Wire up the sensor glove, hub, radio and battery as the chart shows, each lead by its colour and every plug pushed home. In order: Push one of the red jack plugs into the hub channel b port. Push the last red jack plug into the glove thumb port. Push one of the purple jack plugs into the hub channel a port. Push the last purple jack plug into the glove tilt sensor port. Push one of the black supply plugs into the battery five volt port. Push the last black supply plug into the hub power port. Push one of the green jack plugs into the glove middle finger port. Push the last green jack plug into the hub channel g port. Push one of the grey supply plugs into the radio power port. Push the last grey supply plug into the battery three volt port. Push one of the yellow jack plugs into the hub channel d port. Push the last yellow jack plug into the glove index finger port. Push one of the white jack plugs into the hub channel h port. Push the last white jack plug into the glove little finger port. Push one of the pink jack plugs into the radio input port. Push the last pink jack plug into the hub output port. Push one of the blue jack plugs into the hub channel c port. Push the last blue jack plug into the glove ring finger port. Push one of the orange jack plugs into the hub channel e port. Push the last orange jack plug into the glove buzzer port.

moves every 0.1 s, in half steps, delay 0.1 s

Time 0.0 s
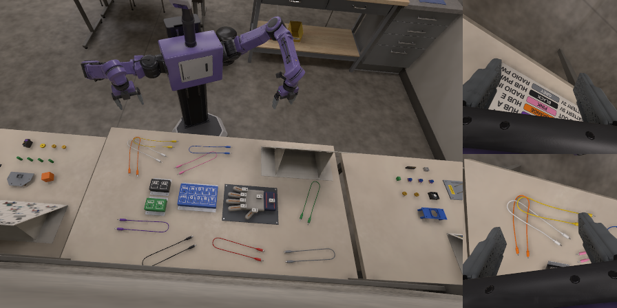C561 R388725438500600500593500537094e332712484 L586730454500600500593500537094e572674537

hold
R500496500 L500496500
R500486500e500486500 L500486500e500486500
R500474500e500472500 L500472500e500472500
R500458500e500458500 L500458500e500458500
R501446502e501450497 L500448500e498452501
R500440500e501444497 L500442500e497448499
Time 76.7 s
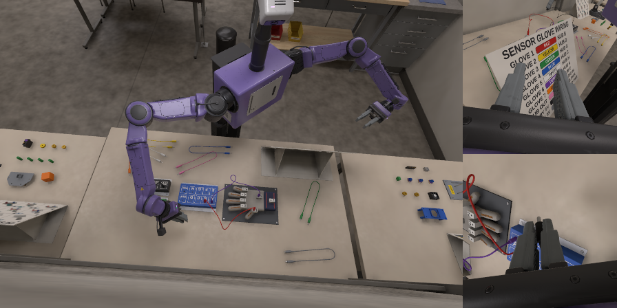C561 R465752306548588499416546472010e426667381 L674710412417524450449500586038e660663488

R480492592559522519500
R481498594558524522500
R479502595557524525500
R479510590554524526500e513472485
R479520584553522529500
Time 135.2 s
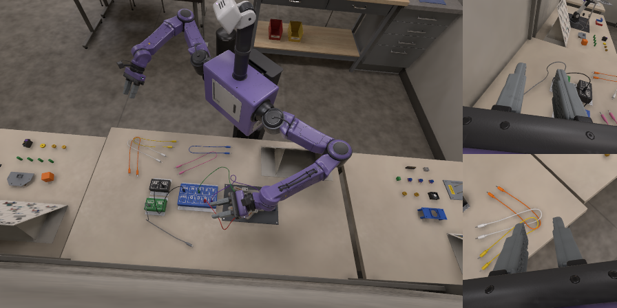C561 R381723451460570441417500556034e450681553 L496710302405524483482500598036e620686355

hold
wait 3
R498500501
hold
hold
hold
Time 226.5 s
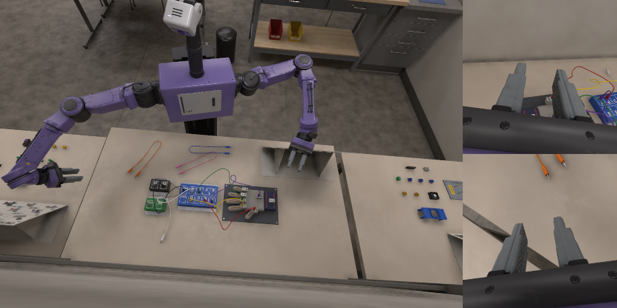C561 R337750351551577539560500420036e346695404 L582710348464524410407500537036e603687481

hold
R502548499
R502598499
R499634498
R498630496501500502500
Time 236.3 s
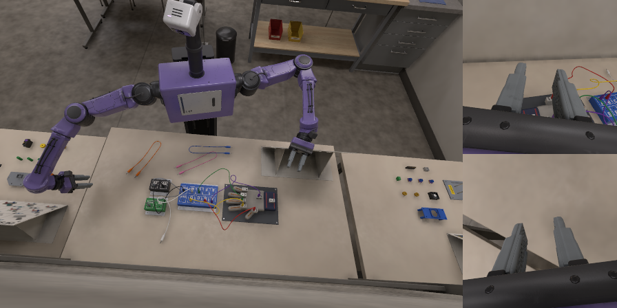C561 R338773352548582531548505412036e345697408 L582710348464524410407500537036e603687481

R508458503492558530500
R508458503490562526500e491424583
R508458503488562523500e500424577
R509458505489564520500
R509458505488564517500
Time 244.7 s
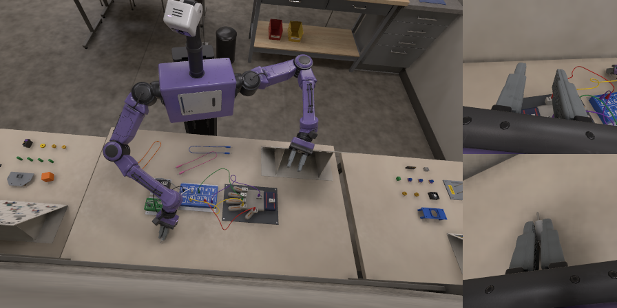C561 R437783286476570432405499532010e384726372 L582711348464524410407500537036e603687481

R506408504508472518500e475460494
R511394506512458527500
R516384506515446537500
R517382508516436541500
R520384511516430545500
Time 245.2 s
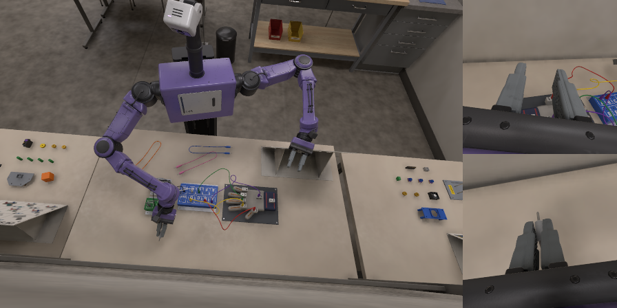C561 R439760287483571431403476498010e378713370 L582710348464524410407500537036e603687481

R525388513514428546500
R536402521512428547500e491448495
R547418527512428545500
R564444539509428544500
R581464549506428543500
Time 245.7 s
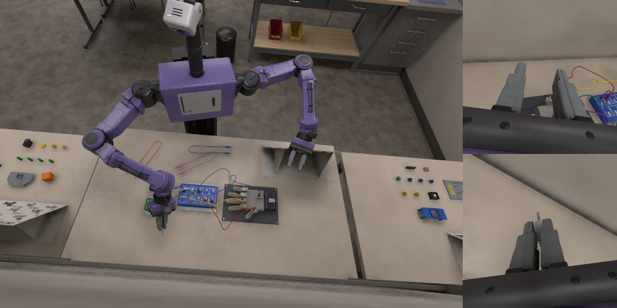C561 R447740292495574432430449450010e376701368 L582710348464524410407500537036e603686481

R594484558503428545500
R601494564503428545500
R604498565500426544500
R605500567497426543500e550482475
R605500567495426542500e555480477
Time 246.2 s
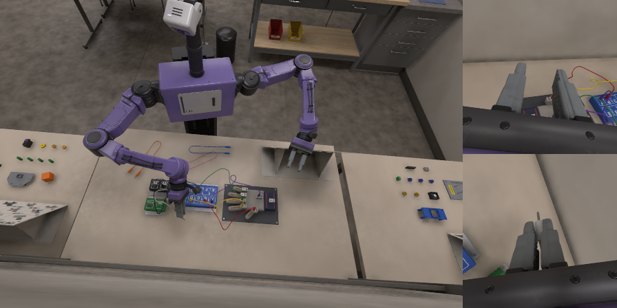C561 R469737305507575434489435425010e385695363 L582711348464524410407500537036e603686481

R605500567495426542500e560478477
R605498567492426541500e567476478
R605500567490426542500
R605500567488426541500
R605500567485426540500
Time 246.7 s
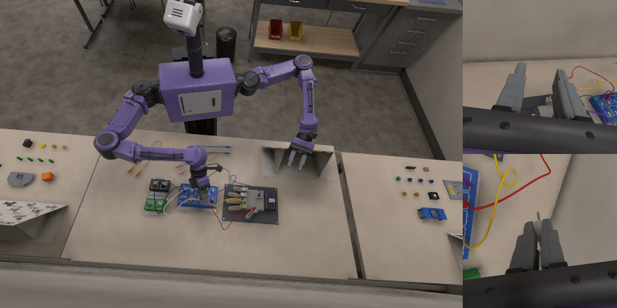C561 R493737321519575437553438442010e400689358 L582710348464524410407500537036e603687481

R605498567482426539500
R605498567482428539500e582474496
R603500568480428538500e586480501
R602504566477428537500
R593518559474426536500
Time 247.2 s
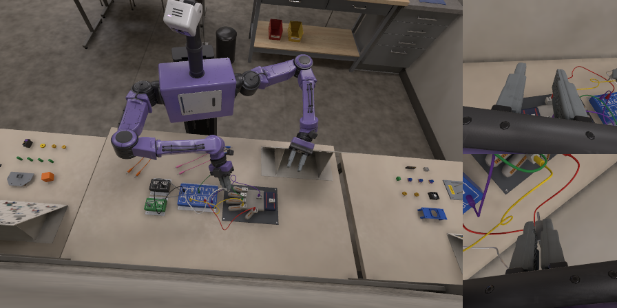C561 R517737336531575441590457493010e420683357 L582711348464524410407500537036e603687481

R580532551474428536500
R562554540474430534500
R544574530475434531500
R527590516477442526500e527534501
R516596510479452521500e517542499
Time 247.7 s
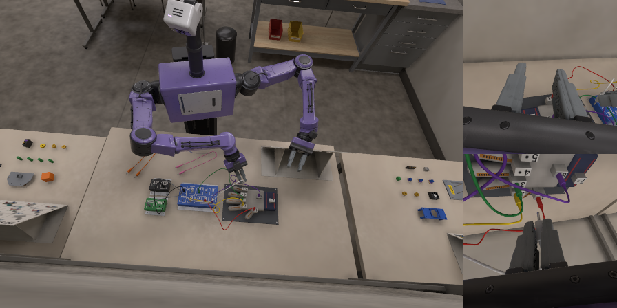C561 R533748346542573446586488550010e432683359 L582710348464524410407500537036e603687481

R507588506484468514500e513542499
R502576504491480509500
R499552503
R498532501
R498516501
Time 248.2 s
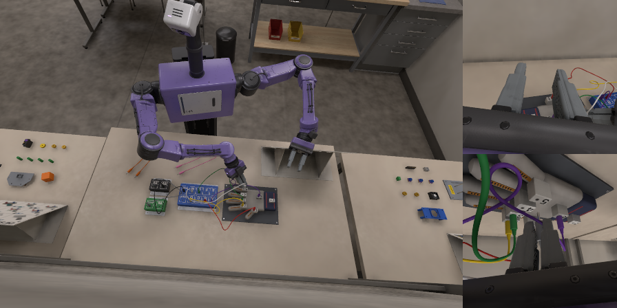C561 R535765348546572448574500567010e435691359 L582711348464524410407500537036e603687481

hold
hold
hold
R502502499
R502504499
R502508499
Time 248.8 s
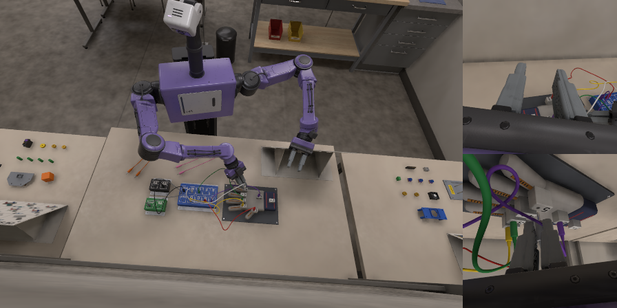C561 R535767347546572448574500567010e435692359 L582710348464524410407500537036e603687481

R502508499
R500510500
R500510500
hold
hold
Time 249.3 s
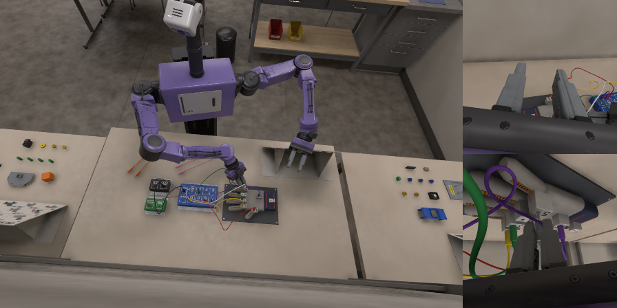C561 R535769347546572448574500567010e435693359 L582710348464524410407500537036e603687481

hold
hold
R500510500
R500520500
R500526500
R500526500
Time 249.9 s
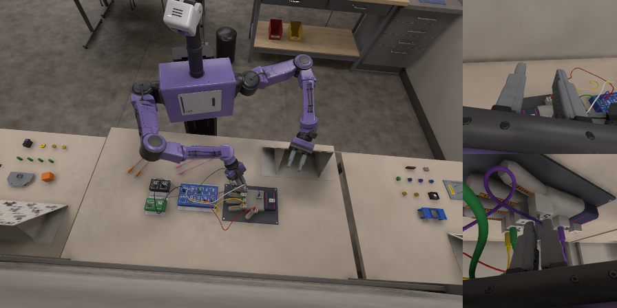C561 R535770347547572448574500567010e436694360 L582710348464524410407500537036e603687481

R500522500
hold
hold
hold
R499504498
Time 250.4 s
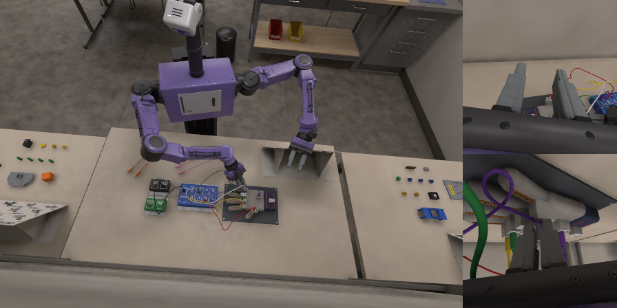C561 R535772347547571447574500567010e436695360 L582710348464524410407500537036e603687481

R499498498
R499496498
hold
hold
hold
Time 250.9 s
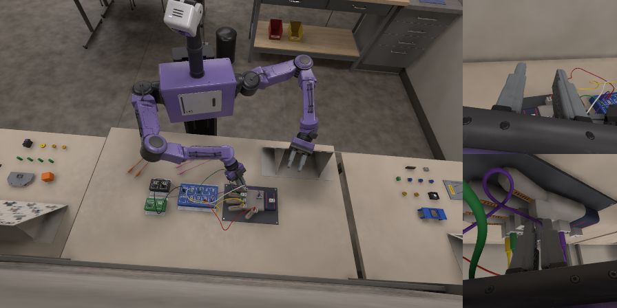C561 R535771347546572449574500567010e436694360 L582711348464524410407500537036e603687481

R500498500500500500510
R500498500500500500509
hold
hold
R498500501
R495494504
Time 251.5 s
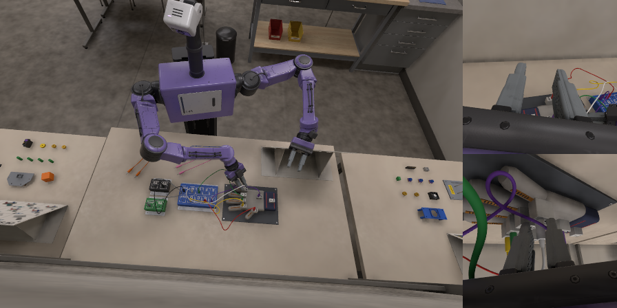C561 R535771347546572449574500567019e436694360 L582710348464524410407500537036e603687481

R491484509
R482468519e485480496
R474452529502500499500e471468493
R465438540513500494500e449468490
R463428543526504488503e433474488
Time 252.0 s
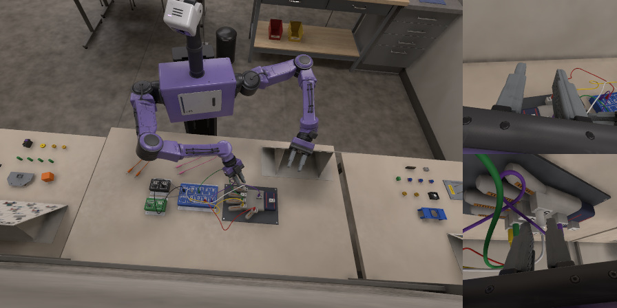C561 R531763352547573450574498567019e431689358 L582711348464524410407500537036e603687481

R459422540538514483500
R458420534548526480500
R458420528557542481500
R457418522562556481504
R457418517563566485500
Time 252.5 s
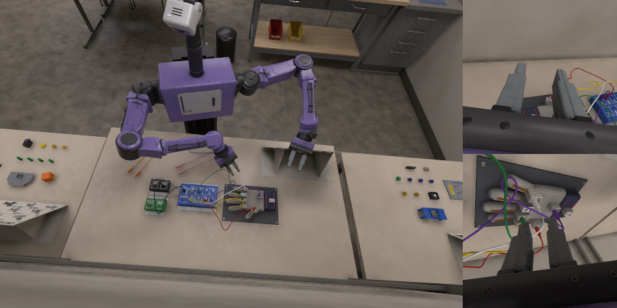C561 R521745360549581468584465540026e414686357 L582710348464524410407500537036e603686481

R456416515563572489503e460494503
R456416513560576493500e471490504
R454414514557580496503e480484505
R453414512555582499500e485478505
R453416512552584503503
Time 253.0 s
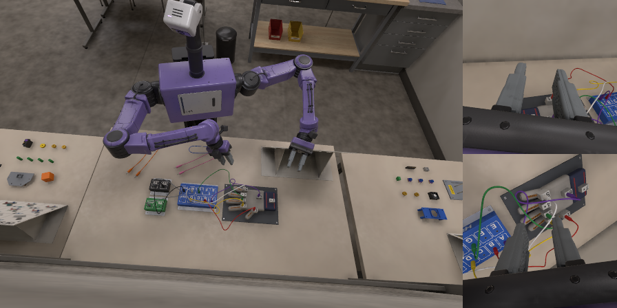C561 R511725363539590481584457467032e407683358 L582710348464524410407500537036e603687481

R450422511546586505500
R445428514541588508500
R432444515535588510500
R422460518532590512500
R412478518528590514500
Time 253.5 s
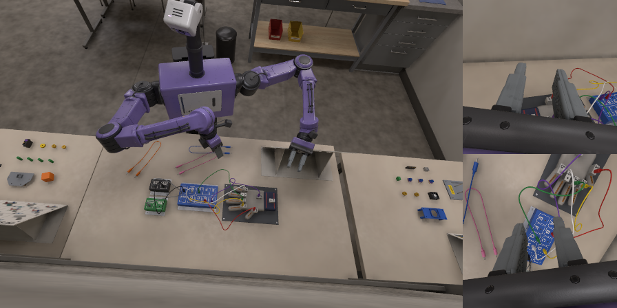C561 R497711366524596489542480411035e402676360 L582711348464524410407500537036e603687481

R403490519523592516500
R399498519517592519500e454494514
R397500520514594520500
R402506520507594521500
R407514518503594521500
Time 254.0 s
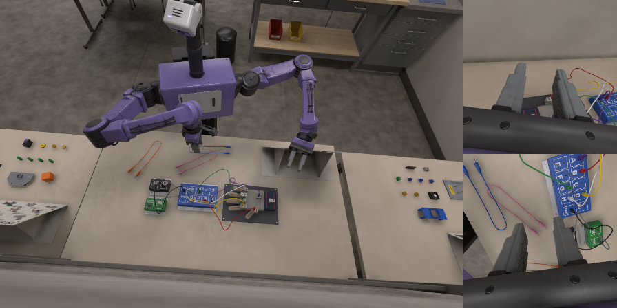C561 R474710371504600492472493404035e391674363 L582710348464524410407500537036e603687481

R421528514496592521500
R434544510492592521500
R451564509488590521500
R463578506483588521500
R473588503477586521500e532532479
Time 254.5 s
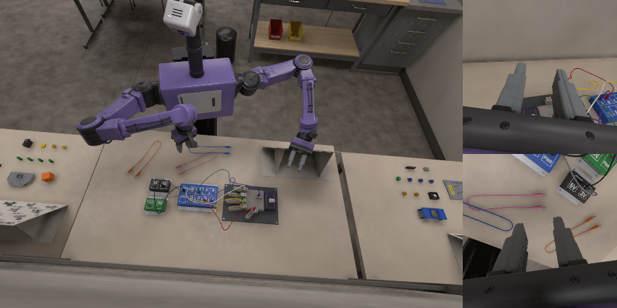C561 R459723373479597489415477453035e388676364 L582710348464524410407500537036e603687481

R477592502471584519500
R478592501466580517500
R478592501461578515500
R478592501457576513500
R478592501453572512500
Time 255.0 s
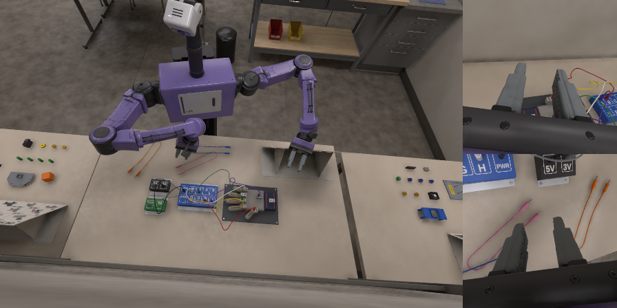C561 R455742373460590483409462514035e397685359 L582710348464524410407500537036e603687481

R480592500449568510500e551538486
R482592499446566507500e554538489
R482590499443562504500e555536491
R482588499442558502500e552542494 L500500500
R486580498443548500500e556540497
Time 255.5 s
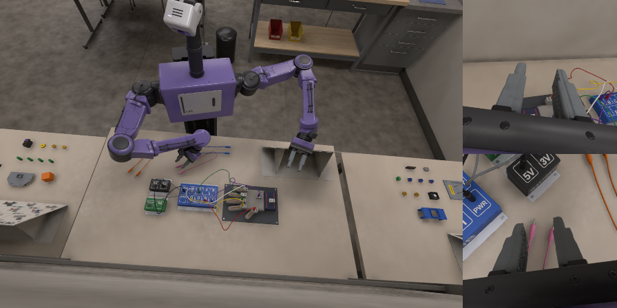C561 R451764373443577472434477571035e409694357 L582710348464524410407500537036e603687481

R490572498448538497500e553538500
R493554499462528498500e538528501
R496534502477520497500
R498518501490512498500
hold
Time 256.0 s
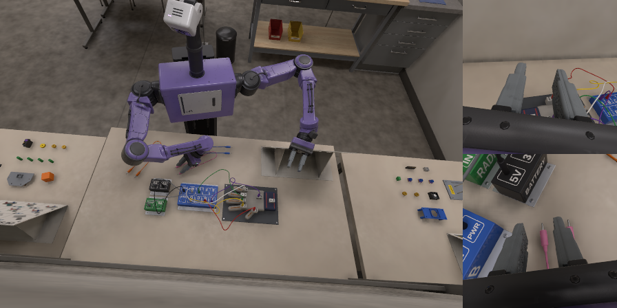C561 R449775373437569465452500588035e417701357 L582711348464524410407500537036e603687481

hold
hold
hold
R501526502500498500489
R501552502
R501564502
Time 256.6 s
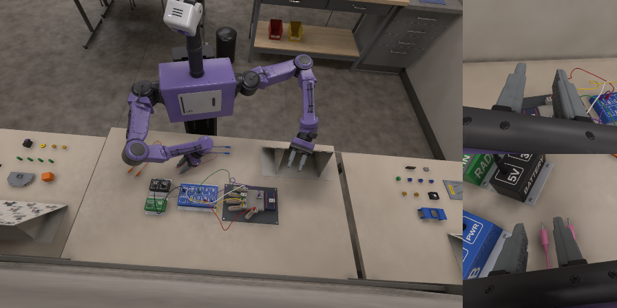C561 R449778373437569465451500587024e417704357 L582710348464524410407500537036e603687481

R500554500
R500532500
hold
hold
hold
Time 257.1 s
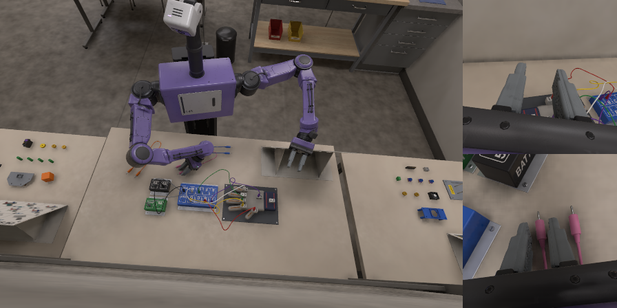C561 R449787373437569465451500587024e418709358 L582710348464524410407500537036e603687481

R500500500499500498476
hold
hold
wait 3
R500490500
R499476498503498501500
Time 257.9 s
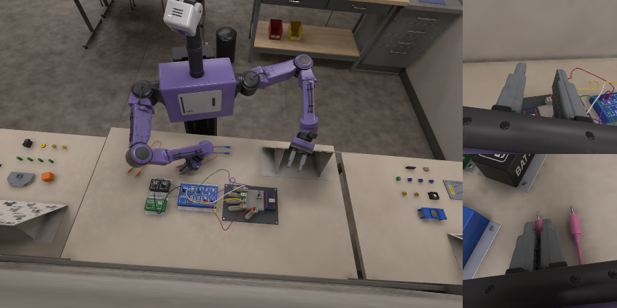C561 R449787373438570465451500587010e418709358 L582710348464524410407500537036e603687481

R497450499503496501500
R497426497505494502500
R493396494514488496500
R490376492521480493500
R486360489526474490500
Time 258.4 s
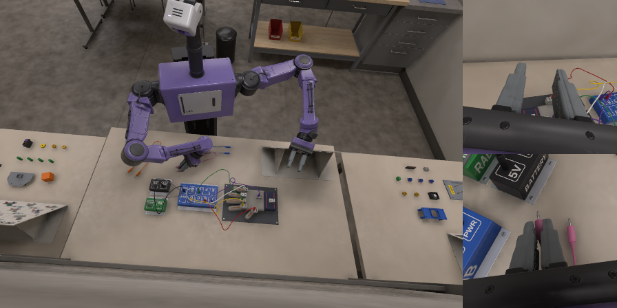C561 R448768372442574466444495583010e410695357 L583711348464524410407500537036e603687481

R482354489528470489500
R483352486528466489500
R483352486526464490500
R482354484523464492500
R480358485520466491500
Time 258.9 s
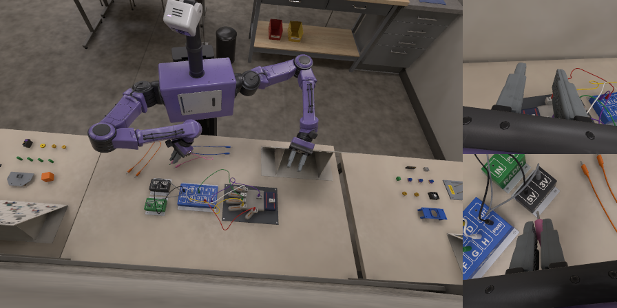C561 R445738369457584469426486565010e387674365 L582710348464524410407500537036e603687481

R477362484517464490500
R475364483516464491500
R475364483514464492500
R477362482512464492500
R483354481508464494500
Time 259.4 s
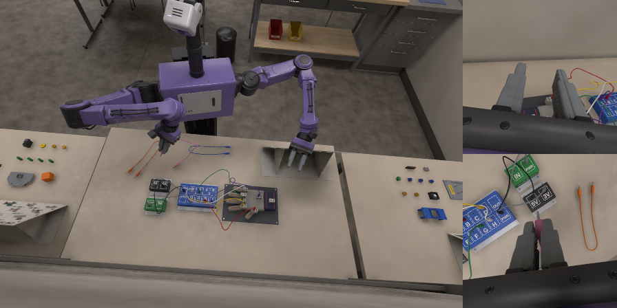C561 R440706366472591470409485540010e370662381 L582710348464524410407500537036e603687481

R488350483506464493500
R493346485504464494500
R499346487502464495500
R499346483501464497500
R494348481499466498500
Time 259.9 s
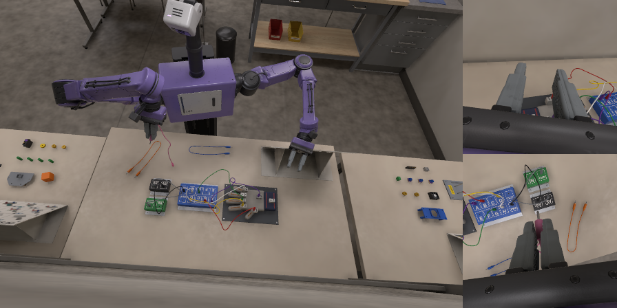C561 R437668362487594467401489508010e369650393 L582710348464524410407500537036e603687481

R482356475497466499500
R471370469494466501500
R461398463492466501500
R452426458490466502500
R445456450489466505500
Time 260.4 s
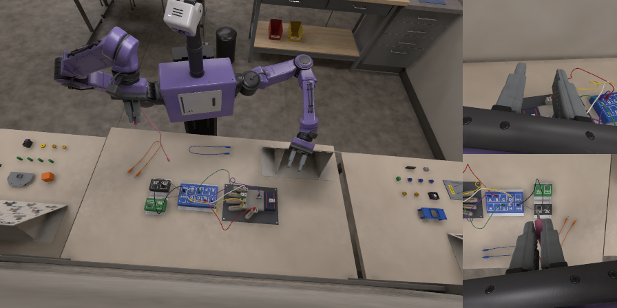C561 R432642356495593463402489484010e372641404 L582710348464524410407500537036e603687481

R437476443490466507500
R431490430489468509500
R424492420489468509500
R420494411488470512500
R416496406486470513500
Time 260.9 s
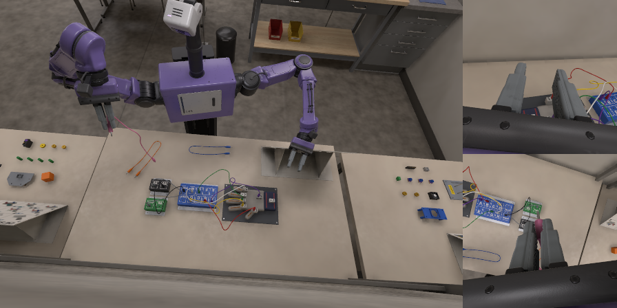C561 R415637339502589454412480458010e367645404 L582710348464524410407500537036e603687481

R416496402485470516500
R419496398486468517500
R424496394487470519500
R430498389485470520500
R437500386484470523500
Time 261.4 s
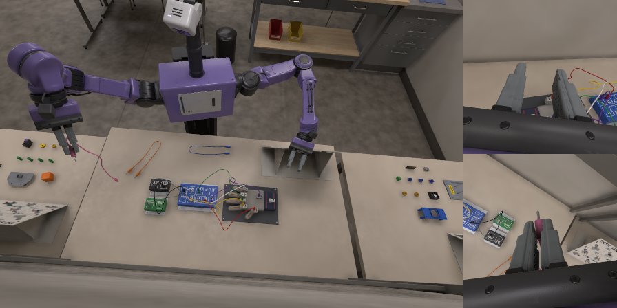C561 R397637315503584446428464441010e367648399 L582710348464524410407500537036e603687481

R443500388485470524500
R449500396486470526500
R454504409486470526500
R461516423486470528500
R466536434487470530500
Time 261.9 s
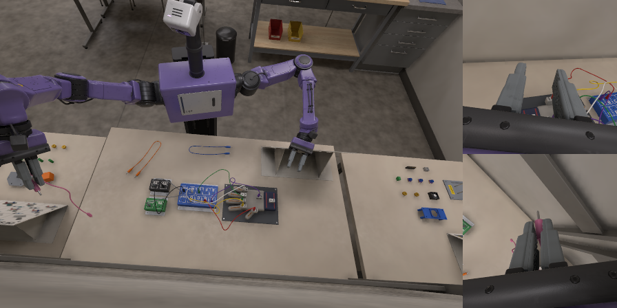C561 R386637294501579439450447431010e373649390 L582711348464524410407500537036e603687481

R471568441488470532500
R474600448489470534500e447566495
R478630462491470533500
R484648474491470535500
R498654490494470536500
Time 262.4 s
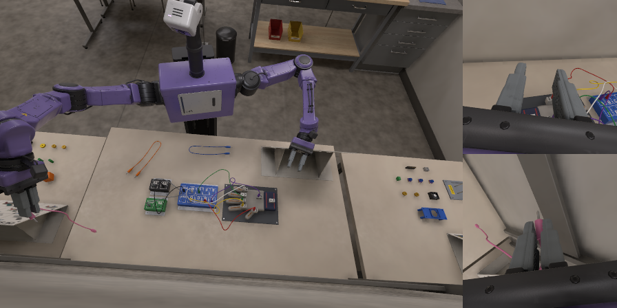C561 R380658282496573432484432428010e362663390 L582711348464524410407500537036e603687481

R516650506495468537500
R539640524497468537500
R559630539498468538500
R577622553500468539500
R587616562501468541500
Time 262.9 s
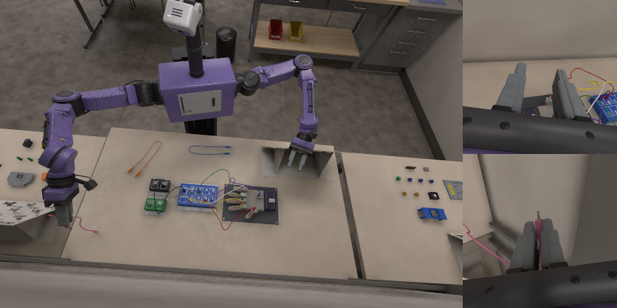C561 R388693287491568427527431432010e352678397 L582710348464524410407500537036e603687481

R590612569501468541500
R592612573503468540500
R589612576506468541500
R586610579506466543500
R581606582506466543500
